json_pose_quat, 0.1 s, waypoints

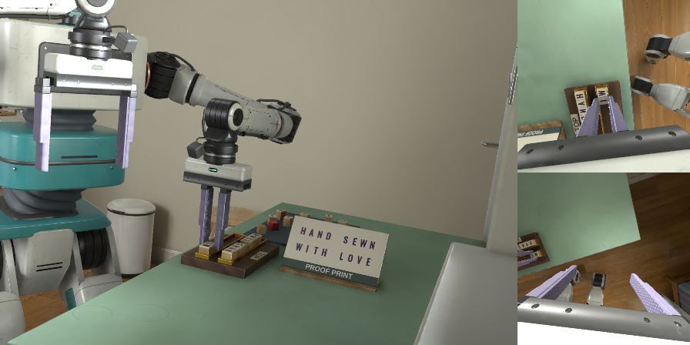R 417 -141 227, 0 0 -100, 0 -100 0, 128. L 385 170 46, 1 0 -100, -90 -43 -1, 21. Base. Camera 1331 -632 418, -71 68 -17, 68 73 11
{"right": {"position": [0.417, -0.141, 0.227], "rotation": [0.000, -1.000, 0.000, 0.001], "gripper": 0.128}, "left": {"position": [0.385, 0.170, 0.046], "rotation": [0.002, -0.844, 0.536, -0.002], "gripper": 0.021}, "base": [0.000, 0.000, 0.000]}

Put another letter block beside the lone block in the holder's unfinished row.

{"left": {"position": [0.386, 0.171, 0.046], "rotation": [0.001, -0.848, 0.529, -0.001], "gripper": 0.030}, "base": [0.000, 0.000, -0.001]}
